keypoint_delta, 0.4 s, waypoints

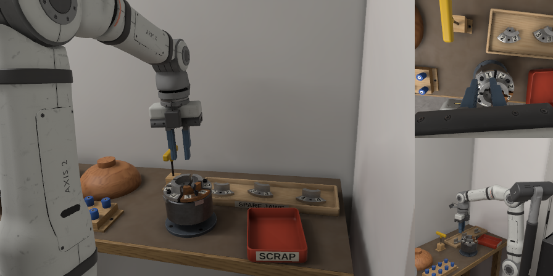R -84 286 731, 0 100 0, 99 0 -11, 21. Camera 438, -2 32 95, 100 8 0

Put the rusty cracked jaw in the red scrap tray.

R521511436515499526485499472
